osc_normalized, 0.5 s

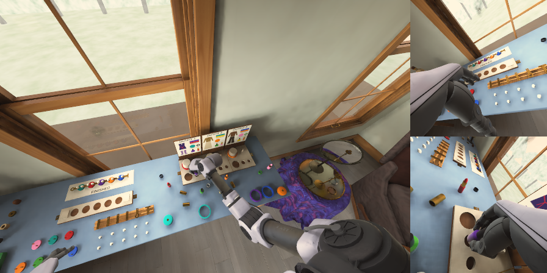R 520 -193 54, 0 -1 -100, 77 63 -1, 19, tips 15 29 124, 22 63 125, 5 63 125, -12 43 55, -28 40 51. L 430 400 239, 0 0 -100, -100 0 0, 96, tips 15 12 123, 26 -105 124, 5 -106 125, -16 -106 122, -40 -102 103. Base. Camera 219 -43 908, 47 -35 -81, -59 -81 0

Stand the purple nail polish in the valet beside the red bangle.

[-0.007, -0.002, -0.081, 0.039, 0.006, 0.002, 0.91, 0.007, 0.002, -0.001, 0.000, 0.000, 0.000, 0.000, 0.000, 0.000, 0.000, 0.000, 0.000, 0.000, 0.000, 0.000, 0.000, 0.000, 0.000, 0.000, 0.000, 0.000, -1.00, 0.000, 0.000, 0.000, 0.000, 0.000, 0.000, 0.000, 0.000, 0.000, 0.000, 0.000, 0.000, 0.000, 0.000, 0.000, 0.000, 0.000, 0.000]
